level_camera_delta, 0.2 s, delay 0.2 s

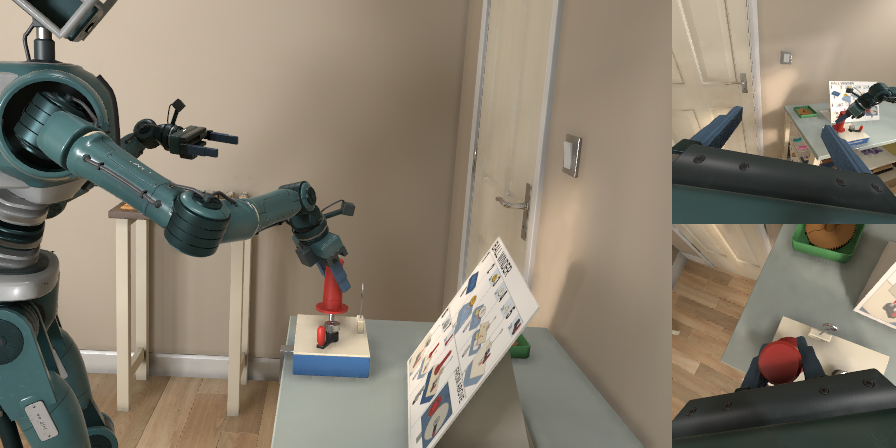R 26 433 1467, 42 85 31, 58 1 -82, 36. L -268 217 1869, 96 7 -28, -28 17 -94, 110. Base. Camera 1363, 1 21 98, 100 -5 0

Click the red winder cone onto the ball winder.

R500508500500500500487 L500500500
